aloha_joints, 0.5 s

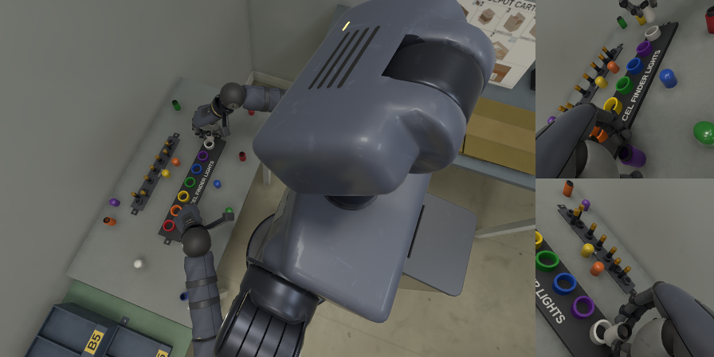R joints 7 30 -22 113 28 -70 7, 479 -177 944, 0 0 -100, 91 42 0, 16, tips 14 32 124, 24 63 125, 6 64 125, -10 41 57, -22 42 51. L joints 1 35 -45 121 10 -62 25, 370 96 896, 0 1 -100, -86 50 0, 41, tips 15 -19 124, 24 -75 125, 6 -75 125, -10 -40 66, -22 -39 60. Torso joints 855. Base. Camera 96 153 1777, 14 -31 -94, -90 -44 0
[0.026, 0.606, -0.780, 2.120, 0.169, -1.084, 0.444, 0.43, 0.015, -0.019, 0.124, 0.024, -0.075, 0.125, 0.006, -0.075, 0.125, -0.010, -0.040, 0.066, -0.022, -0.039, 0.060, 0.130, 0.516, -0.386, 1.974, 0.481, -1.214, 0.114, 0.17, 0.014, 0.032, 0.124, 0.024, 0.063, 0.125, 0.006, 0.064, 0.125, -0.010, 0.041, 0.057, -0.022, 0.042, 0.051, 0.855, 0.000, 0.000, 0.000]

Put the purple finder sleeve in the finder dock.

[0.026, 0.606, -0.780, 2.119, 0.171, -1.083, 0.444, 0.43, 0.015, -0.018, 0.124, 0.024, -0.075, 0.125, 0.006, -0.075, 0.125, -0.010, -0.040, 0.066, -0.021, -0.039, 0.059, 0.152, 0.485, -0.411, 1.930, 0.461, -1.192, 0.105, 0.01, 0.018, 0.056, 0.115, 0.022, 0.051, 0.121, 0.006, 0.052, 0.121, -0.010, 0.043, 0.056, -0.021, 0.042, 0.051, 0.855, 0.000, 0.000, 0.000]
